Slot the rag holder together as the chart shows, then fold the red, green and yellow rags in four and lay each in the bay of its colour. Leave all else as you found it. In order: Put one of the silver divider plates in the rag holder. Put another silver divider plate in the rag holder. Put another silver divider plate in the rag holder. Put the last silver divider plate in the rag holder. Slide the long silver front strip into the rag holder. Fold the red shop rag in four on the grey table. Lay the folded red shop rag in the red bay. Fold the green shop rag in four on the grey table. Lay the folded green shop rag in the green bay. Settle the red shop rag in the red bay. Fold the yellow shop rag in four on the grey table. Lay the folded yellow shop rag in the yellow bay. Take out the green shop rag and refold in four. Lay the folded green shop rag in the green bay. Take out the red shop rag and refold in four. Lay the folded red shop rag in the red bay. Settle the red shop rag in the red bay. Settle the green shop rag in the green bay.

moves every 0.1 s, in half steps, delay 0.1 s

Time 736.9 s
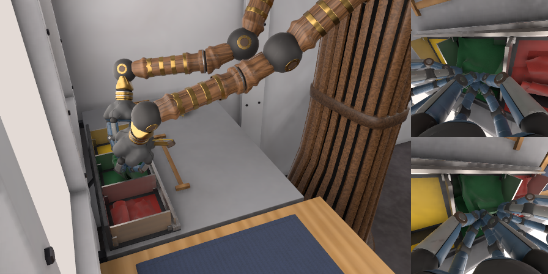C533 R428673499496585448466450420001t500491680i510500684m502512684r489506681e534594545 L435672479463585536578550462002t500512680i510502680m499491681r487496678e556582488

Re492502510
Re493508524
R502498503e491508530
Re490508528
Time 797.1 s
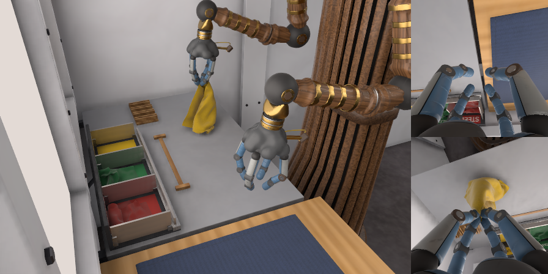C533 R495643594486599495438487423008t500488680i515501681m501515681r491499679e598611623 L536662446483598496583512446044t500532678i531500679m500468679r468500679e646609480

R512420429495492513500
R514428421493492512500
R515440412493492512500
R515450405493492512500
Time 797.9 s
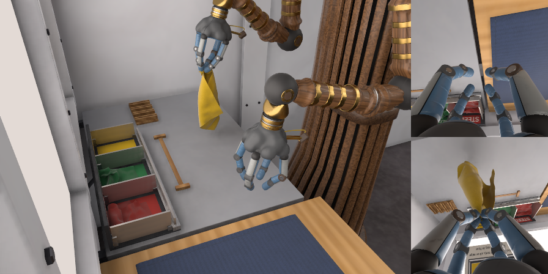C533 R500617555468594485451470418008t500488680i514501681m501515681r491499679e587613617 L536662446483598496583512446044t500532678i531500679m500468679r468500679e646609480

R517460401491492511500
R516460402493492512500
R517460404493492512500
R517460404492492513500
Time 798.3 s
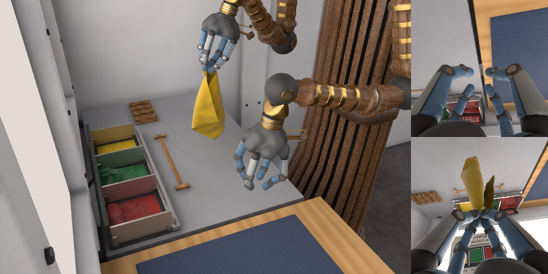C533 R503608533461590478459462417008t500488680i514501681m501515681r491499679e579614608 L536662446483598496583512446044t500532678i531500679m500468679r468500679e646609480

R517460404492492513500
R518460405492492513500
R515462412493492512500
R513468423494494509500
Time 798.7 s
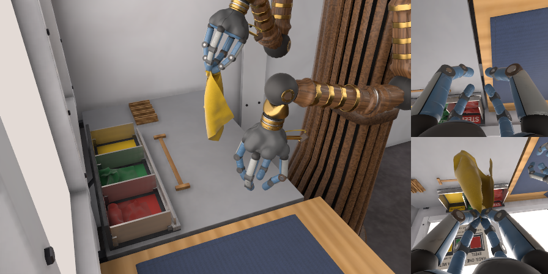C533 R507600511454584472467454417008t500488680i514501681m501515681r491499679e571613596 L536662446483598496583512446044t500532678i531500679m500468679r468500679e646609480

R512476446495496506500
R507486471496496505500
R505492489
hold
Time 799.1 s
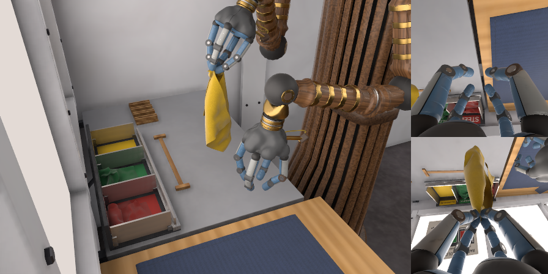C533 R508595500451582468472451417008t500488680i514501681m501515681r491499679e568612591 L536662446483598496583512446044t500532678i531500679m500468679r468500679e646609480

R502498503497500499500
R499500503
hold
hold
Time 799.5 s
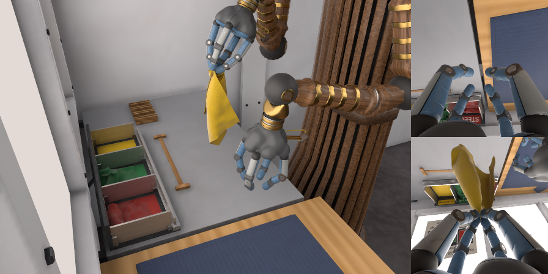C533 R508595500452581468472450418008t500488680i514501681m501515681r491499679e568612591 L536662446483598496583512446044t500532678i531500679m500468679r468500679e646609480

R502498503
R503498505
hold
hold
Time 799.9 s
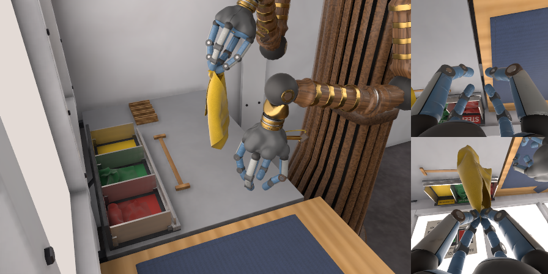C533 R508595500452581467472450418008t500488680i514501681m501515681r491499679e568612591 L536662446483598496583512446044t500532678i531500679m500468679r468500679e646609480

R501498504
hold
hold
R500508507502500499500
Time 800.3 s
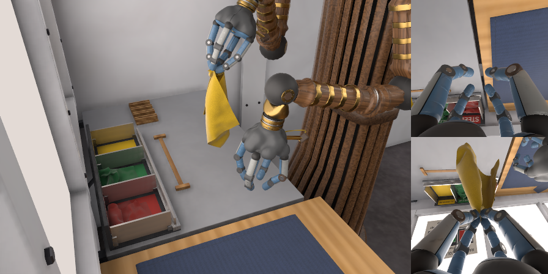C533 R508595500452581467472450418008t500488680i514501681m501515681r491499679e568612591 L536662446483598496583512446044t500532678i531500679m500468679r468500679e646609480

R497522514502500496500
R493542524503498491500
R489558537504498488500
R483564557504500488500
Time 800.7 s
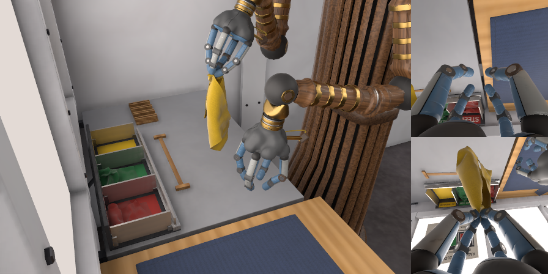C533 R507602503456584469470454416008t500488680i514502681m501515681r491499679e571613597 L536662446483598496583512446044t500532678i531500679m500468679r468500679e646609480

R478562573504500488500
R474558586502500489500
R472554590502498492500
R473554589504498492500
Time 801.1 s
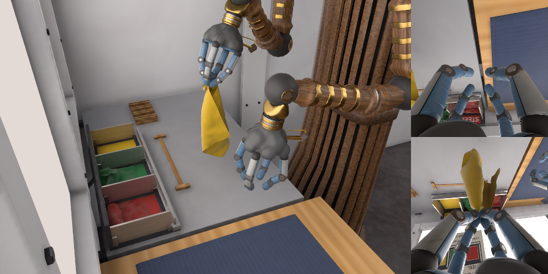C533 R502616519464589471467459415008t500488680i514502681m501515681r491499679e580614609 L536662446483598496583512446044t500532678i531500679m500468679r468500679e646609480

R475556587504500492500
R475560585504500492500
R478566581504500492500
R478568578503500491500
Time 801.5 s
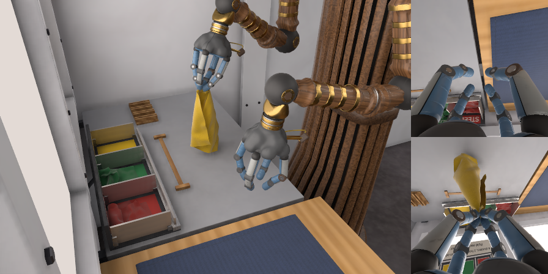C533 R496629538470592473465463414008t500488680i514502681m501515681r491499679e588613617 L536662446483598496583512446044t500532678i531500679m500468679r468500679e646609480

R477570576503500491500e520494525
R479572575504500492500
R479572575504500492500
R480574574505500489500
